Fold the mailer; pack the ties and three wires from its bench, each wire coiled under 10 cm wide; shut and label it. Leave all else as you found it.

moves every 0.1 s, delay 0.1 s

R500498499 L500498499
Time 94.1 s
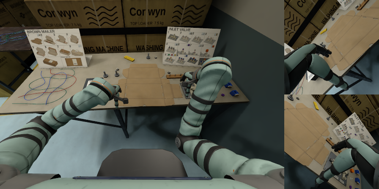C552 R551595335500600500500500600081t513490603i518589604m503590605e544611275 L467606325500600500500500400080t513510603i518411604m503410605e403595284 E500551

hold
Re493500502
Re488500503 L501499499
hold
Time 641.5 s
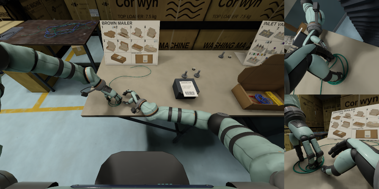C553 R471626339418555517498468595035t513515604i518563605m504564605e577598287 L455628335500600501405500531042t513487604i517433605m503432605e405530302 E500549

L498500497499556501500t501485497i500510499m500505499
L498499497500557501500t500494500i500505500m500503500e536516514
L499499498500556501500t499509502i500496501m500501501
L499499498500556502500t499513502i500492501m500498501e537508509
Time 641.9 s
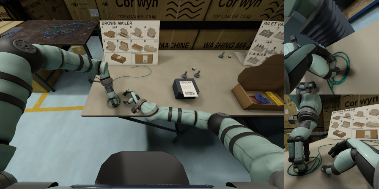C553 R471626339418555517498468595035t513516605i518563605m504564605e576598287 L454628334502600501460500592023t513475603i517441604m503436604e418537308 E500549

L499499498500556502500i501491501
L500500499500556502500t500507500i501493500
L499500499501557501500i501495500e525494502
L499500500501557501500t500504500e516492500
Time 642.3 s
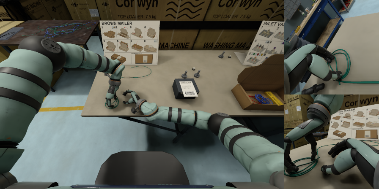C553 R471626339418555517498468595035t513516605i518563605m504564605e576598287 L454628334501600500542500591038t513485604i517433605m503435605e433537311 E500549

Rt497497500 L499500500501556501500
L499500500501556501500i501499501m500498501
L498500500501557501500t499504501
L498500500501557501500i501500501e503481496
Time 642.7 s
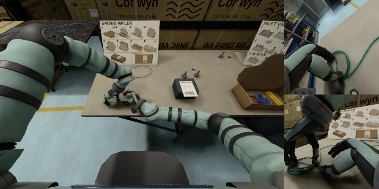C553 R471626339418555517498467595035t513516605i518563605m504564605e576598287 L454628334501600500596499528040t513486604i517432605m503435605e439530311 E500549

L499500500500556501500i501500500e494486497
L499500500500556500500t498504500i501501500e485490497
L499500500501557500500m500497500
L499500499501557500500i501501500e484489496
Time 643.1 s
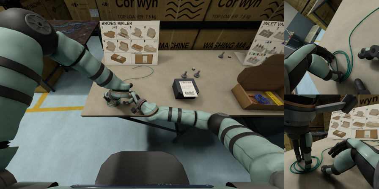C553 R471626339418555517498468595035t513515605i518563605m504564605e576598287 L454628334500600500585500447039t514487605i518433606m504436605e437523309 E500549

Rt497497499 L500500498500555500500t498504500i501501500m500496501e473495496
Re500502501 L499500498500537500500e473500497
Rt498498499 Lm499496501
Rt498498500 L500500499501503499500i500501500
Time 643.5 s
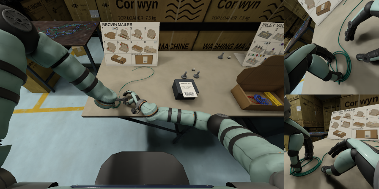C553 R471627340418555517498468595035t513516604i518563605m504564605e576598287 L454628334499600500535500406040t513487605i518433606m504435605e429520308 E500549

hold
L500500500
Rt497498501 L500500500500499500500t500501500i500503500m500499501
L500499500500483500500t501496500i500506500m500504500
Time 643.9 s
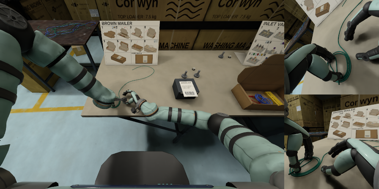C553 R471627339418555517498468595036t513515604i518563605m504564605e576598287 L454628334500600500535500406040t512487605i518434606m503435605e427519307 E500549

L500499500500462500500t501495500m500505500
L499496500500453500500t501495500
L500492499500453500500i500503499m500501499
Rt497498500 L500484499501453500500t501486497i499510498m500505499
